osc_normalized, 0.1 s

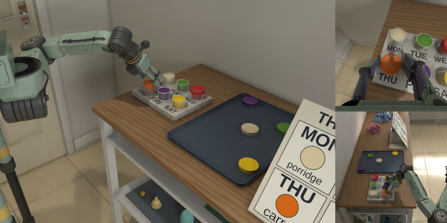R 669 192 74, 51 32 -80, 53 -85 0, 65. Base. Camera 293 -852 629, 33 77 -54, 92 -40 0

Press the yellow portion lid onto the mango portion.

[0.001, -0.007, 0.025, 0.000, 0.000, -0.007, -0.08, 0.000, 0.000, 0.000]
